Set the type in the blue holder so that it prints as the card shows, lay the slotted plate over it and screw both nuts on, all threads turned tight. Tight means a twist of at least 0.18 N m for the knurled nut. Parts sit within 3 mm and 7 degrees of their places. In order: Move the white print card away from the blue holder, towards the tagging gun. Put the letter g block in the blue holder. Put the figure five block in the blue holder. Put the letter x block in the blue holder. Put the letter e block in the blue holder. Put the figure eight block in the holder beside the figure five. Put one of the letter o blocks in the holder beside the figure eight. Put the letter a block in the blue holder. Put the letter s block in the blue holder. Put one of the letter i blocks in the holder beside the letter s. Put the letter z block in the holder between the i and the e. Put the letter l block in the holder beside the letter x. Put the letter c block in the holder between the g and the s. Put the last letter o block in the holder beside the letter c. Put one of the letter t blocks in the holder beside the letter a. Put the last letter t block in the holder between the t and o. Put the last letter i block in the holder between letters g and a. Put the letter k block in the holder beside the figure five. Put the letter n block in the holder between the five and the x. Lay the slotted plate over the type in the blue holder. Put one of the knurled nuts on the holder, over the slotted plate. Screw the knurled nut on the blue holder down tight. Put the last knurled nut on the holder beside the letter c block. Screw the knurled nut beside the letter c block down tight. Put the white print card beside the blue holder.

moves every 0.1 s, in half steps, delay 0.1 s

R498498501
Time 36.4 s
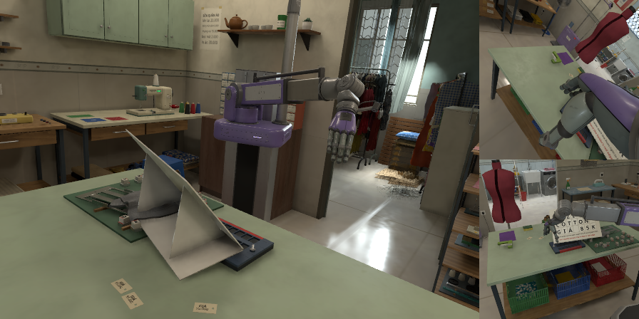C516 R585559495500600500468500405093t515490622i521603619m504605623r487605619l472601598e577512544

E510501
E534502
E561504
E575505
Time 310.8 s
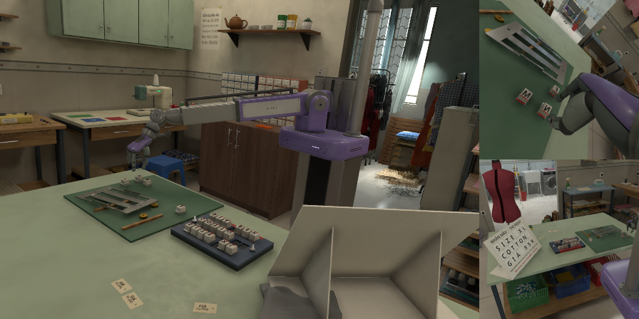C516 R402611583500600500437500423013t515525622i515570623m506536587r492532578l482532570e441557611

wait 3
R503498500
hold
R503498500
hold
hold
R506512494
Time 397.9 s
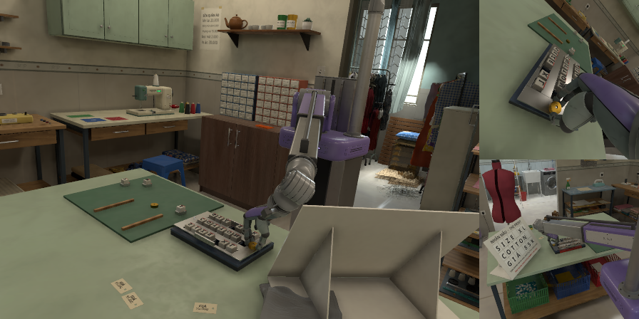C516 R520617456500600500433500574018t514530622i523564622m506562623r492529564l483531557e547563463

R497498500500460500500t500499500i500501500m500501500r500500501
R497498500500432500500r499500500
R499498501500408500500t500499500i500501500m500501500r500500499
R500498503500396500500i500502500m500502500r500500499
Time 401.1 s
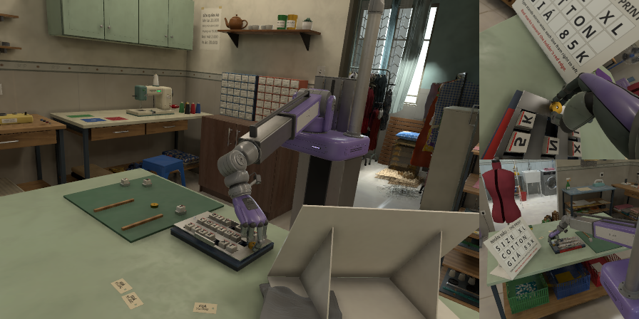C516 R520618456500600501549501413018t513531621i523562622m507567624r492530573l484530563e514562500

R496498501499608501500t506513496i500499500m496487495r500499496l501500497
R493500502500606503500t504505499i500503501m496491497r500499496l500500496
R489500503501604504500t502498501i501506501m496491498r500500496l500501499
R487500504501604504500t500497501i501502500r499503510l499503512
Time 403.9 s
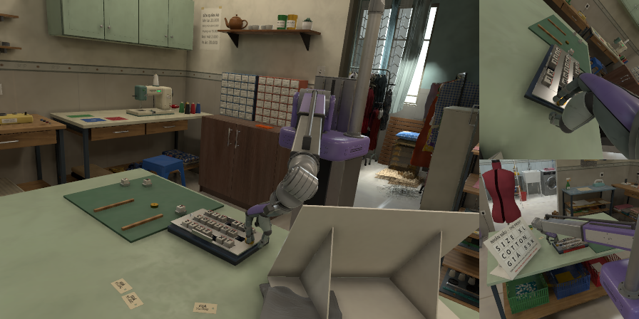C516 R521614454500600499433500574029t515528622i524567623m507576625r491532579l482532570e547559461

R500454503500462500500m499491498
R497460506500440500500m499487499
R496474507500422500500m499491499
R497486509500414500500
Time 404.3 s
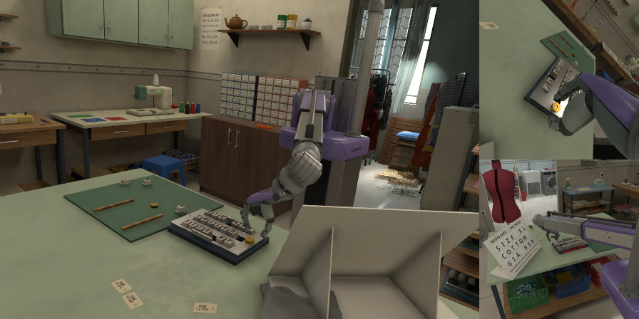C516 R520605455500600500416500555038t515522622i524573623m507577623r491532579l482532570e550552468

R496494510500410500500m500498500
R496496510499408501500
R494496509497408500500
R494498509497408500500
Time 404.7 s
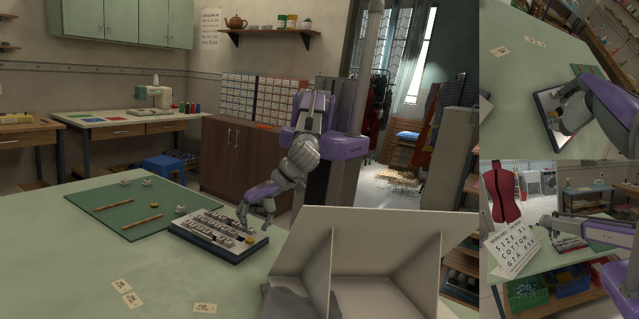C516 R519604456501600501400501494036t515522622i524573623m506573623r491532579l482532570e552550485

R494498509497408500500
R496498510499408499500
R496498510499408499500
R494498509497408500500
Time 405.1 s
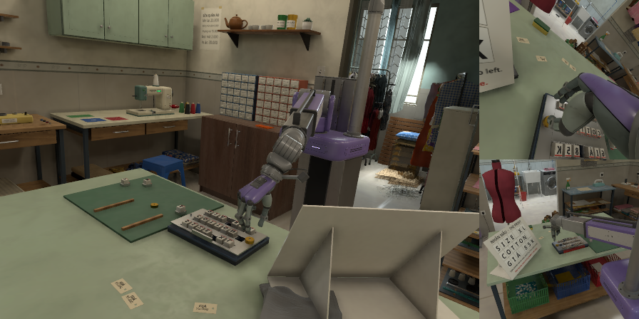C516 R518604457501600501425501434036t515522622i524573623m506573623r491532579l482532570e544550502

R493498507497406500500
R493498507497406497500
R494498509499408496500
R494498509497408497500
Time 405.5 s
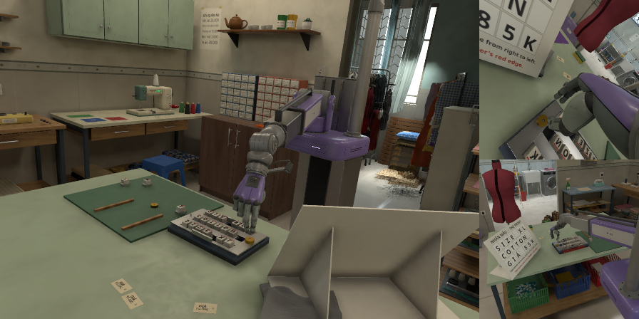C516 R517604459499600502481501402036t515522622i524573623m506573623r491532579l482532570e530550509

R496498507499408499500
R494500506500408497500
R494506506500414497500
R494514506500422497500
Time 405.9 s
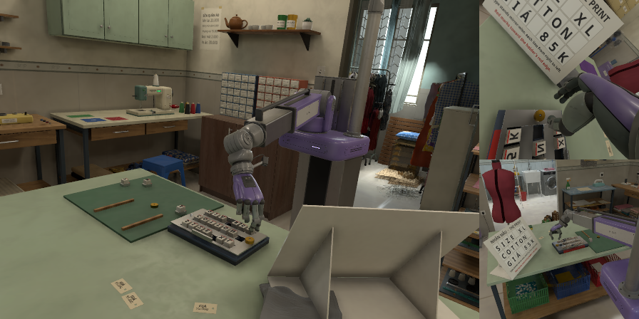C516 R517604460499600501545501410036t515522622i524573623m506573623r491532579l482532570e514550504

R496524507500442497500
R497532506500462497500
R499526504500480497500
R500510503501492499500
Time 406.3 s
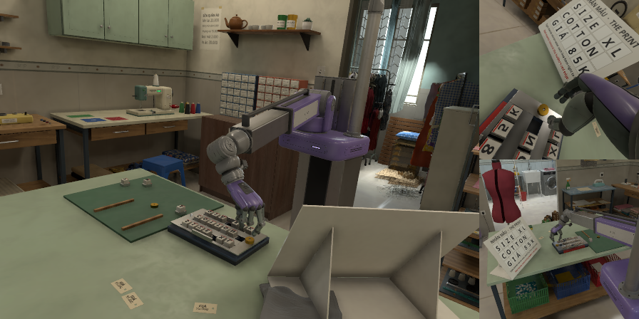C516 R516609461499600500578500437036t515522622i524573623m506573623r491532579l482532570e505555497

hold
hold
hold
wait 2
R506506511500484500500
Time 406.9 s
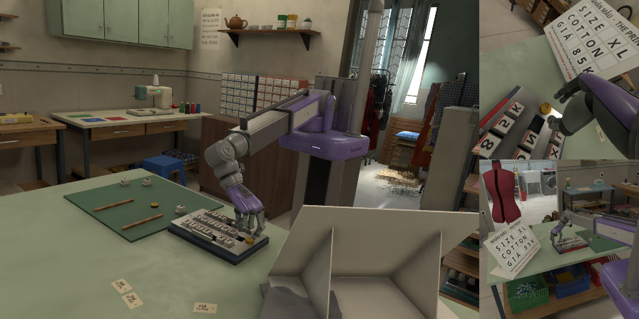C516 R516611461500600501580500440036t515522622i524573623m506573623r491532579l482532570e504556495

R512514520499472499500
R510520515499478499500
R503522508500490500500t500501500i500499500m500498500
R500520503t500503500r500500498
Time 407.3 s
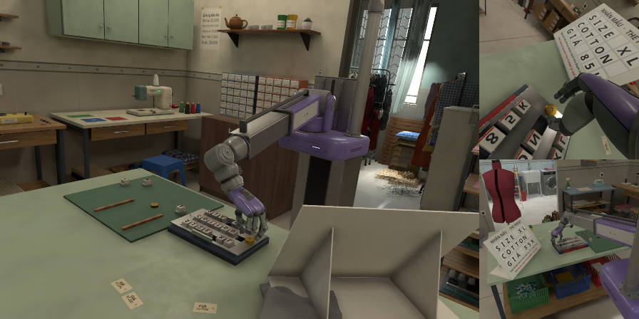C516 R517613463500600500587500451036t515522622i524573623m506573623r491532579l482532570e504559495

R499516501t501509498i500496499m500495498r500499496l500500498
R500510503t500501500i500501500m500499500r500500499l500500501
R500506503i500499500
Rm500502501
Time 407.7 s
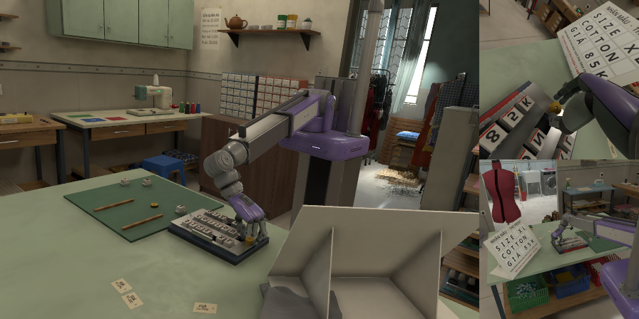C516 R517617463500600501588500452028t516528621i524571622m506569622r491531578l482532569e504562494

Ri500499500
Rt500501500m500498500
Rt500505500i500497500m500495500
Rm500495500
Rt500504500i500497500m500495500
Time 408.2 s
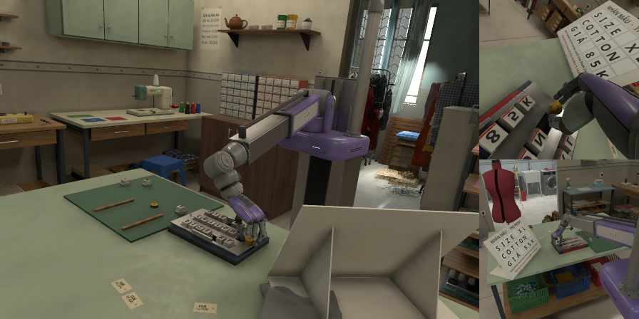C516 R517618463500600501588500452029t515526622i524570623m506569623r491532579l482532570e504563494

Rt500504500i500497500
Ri500497500
Rt500499500i500497500
Rt500505499i499500500m500496499r500499499l500501500
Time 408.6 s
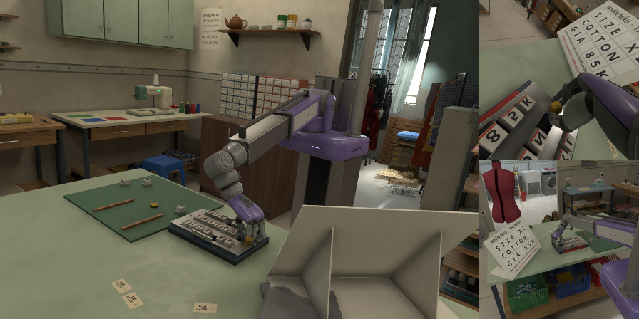C516 R517618463500600501588500452022t515529622i524566623m506565623r491532579l482532570e504563494

Rt501512496i499497499m500493497r500499496l501500498
Rt502520493i499493498m499490496l501499496
Rm499490496r500499496l502499496
R503498503500506500500t502520493i499493499m499489496r500499496l502499496
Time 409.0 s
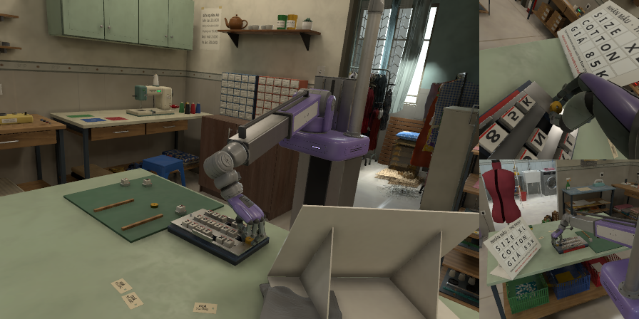C516 R517618463500600501588500452019t515530622i523564622m506564623r491531576l482531567e504563494

R501498501500516500500r500499496l502500496
R500498503500536500500r500499496l501499496
R500498503499558501500t503518493i500495498m500491496r500499496l501499496
R500498503499580501500t503515495i500496499m500492497r500499496l500500497
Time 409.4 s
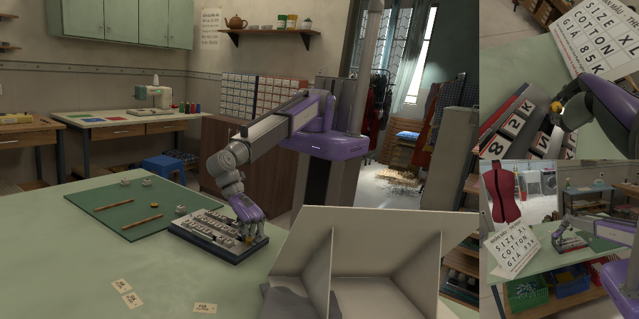C516 R517618463500600501578500437018t513530622i523564623m506563623r491530572l484530562e505563497

R500498503500594500500t504513495i500498499m500493497r500499496l500500498
R500498503500600500500t504514495i499497499m499491497r500499496l500500498
R499500501499602501500r500500496l500501498
R499500501500604503500t509518494i499496499m497485495r500500496
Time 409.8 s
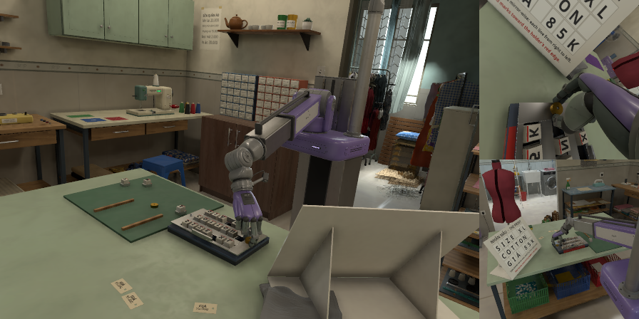C516 R518618463501600501523501403021t509530621i523562622m509570624r492528568l484530558e517562509

R493500502500604503500t506519493i500496499m496483494r500500496
R489502503501602504500t505518494r500500496
R484502504501602504500t503514495
R485500507501604504500m494480493
